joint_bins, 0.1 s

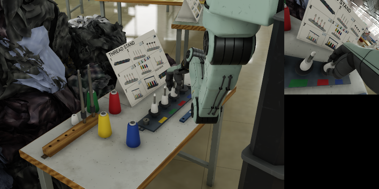R joints 47 25 83 19 -74 -31, 580 -417 843, 2 -2 -100, 96 -27 3, 20, tips 19 36 149, 31 74 150, 8 76 150, -13 51 67. Torso joints 638. Camera -336 761 1695, 60 -62 -51, -72 -69 -1

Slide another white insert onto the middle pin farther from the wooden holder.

128 128 129 128 127 128 47 128 126 128 128 129 128 128 129 128 128 128 128 128
